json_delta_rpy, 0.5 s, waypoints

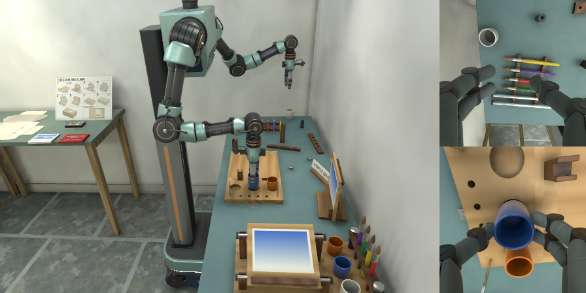R 300 -294 79, -1 1 -100, 6 100 1, 38, tips 0 -28 145, 12 28 147, -12 27 147. L 505 396 243, 0 0 -100, 0 -100 0, 40, tips 0 29 146, 12 -28 147, -12 -28 147. Base. Camera 302 -1288 767, -12 87 -48, 99 10 -6

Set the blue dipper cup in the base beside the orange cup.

{"right": {"position": {"x": 1.0, "y": -0.1, "z": -12.9}, "rotation": {"roll": 0.0, "pitch": 0.5, "yaw": 0.0}, "grip": 0.19, "thumb": {"thumb_x": 0.0, "thumb_y": 12.3, "thumb_z": -3.3}, "index": {"index_x": 0.0, "index_y": -10.7, "index_z": -2.3}, "middle": {"middle_x": 0.0, "middle_y": -9.1, "middle_z": -1.8}}, "left": {"position": {"x": 0.2, "y": 0.1, "z": -0.2}, "grip": 0.32, "thumb": {"thumb_x": 0.0, "thumb_y": 0.8, "thumb_z": 0.5}, "index": {"index_x": 0.0, "index_y": -0.3, "index_z": 0.4}, "middle": {"middle_x": 0.0, "middle_y": -0.3, "middle_z": 0.4}}}
